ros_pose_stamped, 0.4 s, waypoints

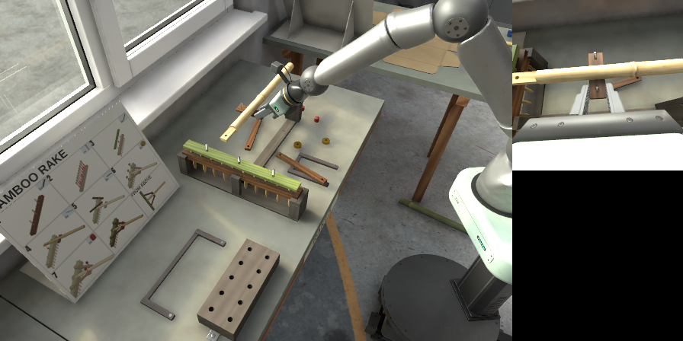R 646 -338 130, 59 -38 -71, -55 -84 0, 28. Camera 743 625 878, -6 -69 -72, -100 8 0
pose: {position: {x: 0.6465, y: -0.3381, z: 0.1300}, orientation: {x: 0.887, y: -0.264, z: 0.362, w: 0.107}}
gripper: {position: 0.0279}

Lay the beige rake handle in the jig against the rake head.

pose: {position: {x: 0.6184, y: -0.2597, z: 0.1543}, orientation: {x: 0.888, y: -0.264, z: 0.361, w: 0.108}}
gripper: {position: 0.0000}
